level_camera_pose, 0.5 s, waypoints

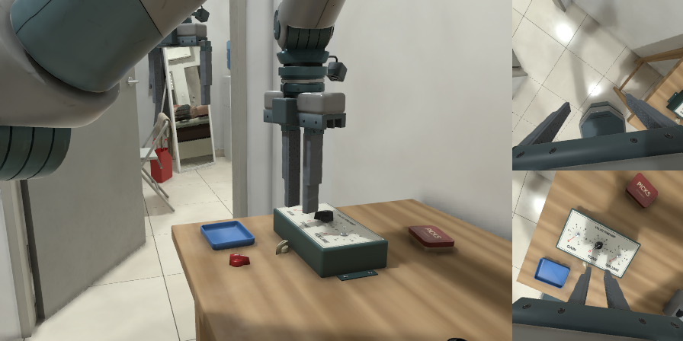R 68 200 638, 1 100 -1, 59 -1 -81, 30. L -177 71 1033, 0 100 0, 89 0 -45, 128. Camera 1074, 0 23 97, 100 0 0
R517550409501600499559499419030 L456518508500600500589500455128

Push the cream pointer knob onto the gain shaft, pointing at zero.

R510557415500600500549500413030
